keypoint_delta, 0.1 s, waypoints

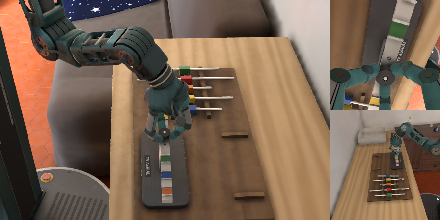R 18 792 779, -1 100 0, -97 -1 23, 21, tips 0 -18 152, 16 9 152, -18 10 152. Camera 916, 2 68 73, 100 -2 0

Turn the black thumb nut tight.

R498500501486499500518499501t500525486i470483477m532482477
